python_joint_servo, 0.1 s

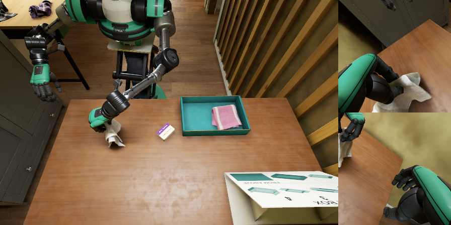R joints 43 57 -26 123 51 -69 33, 529 -190 169, 20 15 -97, 94 24 23, 53, tips 15 13 124, 21 81 125, 4 82 125, -13 81 121, -28 83 110. L joints 77 16 -47 54 84 -85 -50, 618 58 124, -7 -4 -100, -18 98 -2, 4, tips 17 -30 124, 21 -49 125, 4 -48 125, -13 -47 122, -28 -49 110. Torso joints 231. Base. Camera 941 390 774, -54 -8 -84, -15 99 0
right.servo_j([0.748, 0.994, -0.460, 2.154, 0.894, -1.205, 0.579])
right.gripper.move(0.053)
right.move_thumb(0.015, 0.013, 0.124)
right.move_index(0.021, 0.081, 0.125)
right.move_middle(0.004, 0.082, 0.125)
right.move_ring(-0.013, 0.081, 0.121)
right.move_little(-0.028, 0.083, 0.110)
left.servo_j([1.353, 0.286, -0.813, 0.944, 1.464, -1.485, -0.880])
left.gripper.move(0.004)
left.move_thumb(0.017, -0.030, 0.124)
left.move_index(0.021, -0.049, 0.125)
left.move_middle(0.004, -0.048, 0.125)
left.move_ring(-0.013, -0.047, 0.122)
left.move_little(-0.028, -0.049, 0.110)
torso.move(0.231)
base.move(0.000, 0.000, 0.000)

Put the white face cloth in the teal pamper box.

right.gripper.move(0.054)
right.move_index(0.021, 0.080, 0.125)
right.move_middle(0.004, 0.081, 0.125)
left.servo_j([1.351, 0.326, -0.795, 1.017, 1.460, -1.492, -0.799])
left.gripper.move(0.000)
left.move_thumb(0.021, -0.076, 0.100)
left.move_index(0.018, -0.024, 0.112)
left.move_middle(0.005, -0.035, 0.118)
left.move_little(-0.027, -0.049, 0.110)
